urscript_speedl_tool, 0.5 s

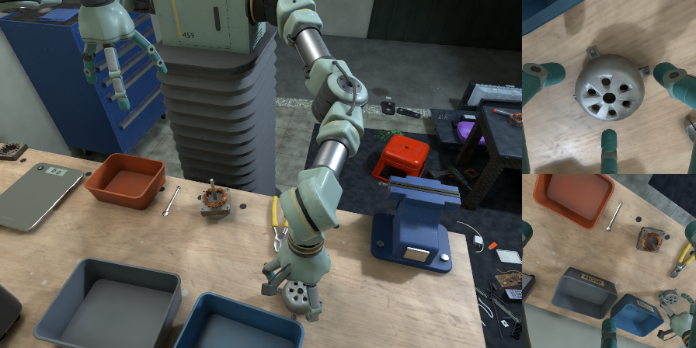R -278 315 595, 0 100 0, 96 0 -28, 142, tips 0 -82 147, 71 41 147, -71 41 147. L 63 620 305, 0 100 -5, -97 1 25, 90, tips 0 54 147, 46 -26 146, -46 -26 146. Camera 655, -2 70 72, 100 3 0

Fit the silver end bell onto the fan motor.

speedl(in_tool([0.000, 0.000, 0.000, 0.00, 0.00, 0.00]), a=5) # right
rq_move(0) # right
set_thumb([0.000, 0.000, 0.000]) # right
set_index([0.000, 0.000, 0.000]) # right
set_middle([0.000, 0.000, 0.000]) # right
speedl(in_tool([-0.001, 0.001, 0.015, 0.00, 0.00, 0.00]), a=5) # left
rq_move(92) # left
set_thumb([0.000, 0.000, 0.000]) # left
set_index([0.000, 0.000, 0.000]) # left
set_middle([0.000, 0.000, 0.000]) # left
